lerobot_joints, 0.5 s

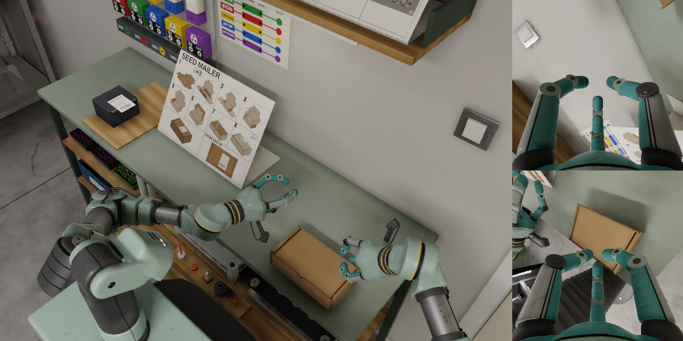R joints 73 44 -66 102 -106 80 -49, 529 -99 163, 12 63 -77, -15 -75 -64, 16, tips 0 -16 147, 14 8 147, -13 8 146. L joints 42 45 -61 124 -1 -61 88, 592 140 174, 95 -29 -7, -6 5 -100, 31, tips 0 24 146, 21 -12 146, -20 -11 146. Torso joints 329. Base. Camera -70 -348 1106, 51 46 -72, 67 -74 0
{"right_j1.pos": 73.3, "right_j2.pos": 43.9, "right_j3.pos": -66.3, "right_j4.pos": 101.8, "right_j5.pos": -105.5, "right_j6.pos": 80.1, "right_j7.pos": -49.1, "right_grip.pos": 11, "right_thumb_x.pos": 0.0, "right_thumb_y.pos": -16.2, "right_thumb_z.pos": 146.7, "right_index_x.pos": 13.6, "right_index_y.pos": 8.1, "right_index_z.pos": 146.7, "right_middle_x.pos": -13.4, "right_middle_y.pos": 8.0, "right_middle_z.pos": 146.1, "left_j1.pos": 41.5, "left_j2.pos": 44.7, "left_j3.pos": -60.7, "left_j4.pos": 124.4, "left_j5.pos": -1.5, "left_j6.pos": -61.4, "left_j7.pos": 87.8, "left_grip.pos": 22, "left_thumb_x.pos": 0.0, "left_thumb_y.pos": 23.9, "left_thumb_z.pos": 146.4, "left_index_x.pos": 20.7, "left_index_y.pos": -12.1, "left_index_z.pos": 146.1, "left_middle_x.pos": -20.3, "left_middle_y.pos": -11.5, "left_middle_z.pos": 146.2, "t1.pos": 329.5, "forward.pos": 0.0, "left.pos": 0.0, "turn_left.pos": 0.0}

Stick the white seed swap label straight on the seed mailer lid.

{"right_j1.pos": 73.5, "right_j2.pos": 43.9, "right_j3.pos": -66.3, "right_j4.pos": 101.8, "right_j5.pos": -105.5, "right_j6.pos": 80.2, "right_j7.pos": -49.0, "right_grip.pos": 11, "right_thumb_x.pos": 0.0, "right_thumb_y.pos": -16.2, "right_thumb_z.pos": 146.1, "right_index_x.pos": 13.5, "right_index_y.pos": 8.1, "right_index_z.pos": 146.7, "right_middle_x.pos": -13.6, "right_middle_y.pos": 8.3, "right_middle_z.pos": 146.2, "left_j1.pos": 40.3, "left_j2.pos": 43.2, "left_j3.pos": -59.4, "left_j4.pos": 124.4, "left_j5.pos": -2.6, "left_j6.pos": -64.8, "left_j7.pos": 90.3, "left_grip.pos": 22, "left_thumb_x.pos": 0.0, "left_thumb_y.pos": 24.4, "left_thumb_z.pos": 146.3, "left_index_x.pos": 20.4, "left_index_y.pos": -11.8, "left_index_z.pos": 146.1, "left_middle_x.pos": -20.6, "left_middle_y.pos": -11.6, "left_middle_z.pos": 146.1, "t1.pos": 328.5, "forward.pos": 0.0, "left.pos": 0.0, "turn_left.pos": 0.0}
